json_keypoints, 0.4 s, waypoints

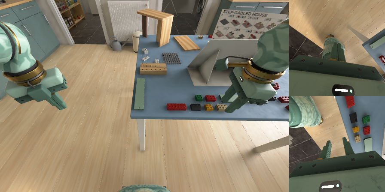R 403 -282 184, 0 -1 -100, 98 -19 0, 37. L 400 281 181, 0 -1 -100, 51 -86 1, 0. Base. Head 0 50. Camera 189 1 482, 64 0 -77, 0 -100 0
{"right": {"points": [402.9, -280.8, 304.0, 375.2, -276.3, 184.0, 431.0, -286.9, 184.1]}, "left": {"points": [399.7, 281.6, 301.2, 405.2, 272.1, 181.3, 395.0, 289.4, 181.1]}, "base": [0.0, 0.0, 0.000], "head": [-0.001, 0.874]}

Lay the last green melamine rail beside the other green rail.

{"right": {"points": [403.9, -281.4, 303.5, 376.1, -276.8, 183.5, 431.9, -287.4, 183.5]}, "left": {"points": [400.6, 281.3, 300.9, 407.2, 269.8, 181.0, 394.5, 291.3, 180.9]}, "base": [36.2, -95.1, 0.000]}
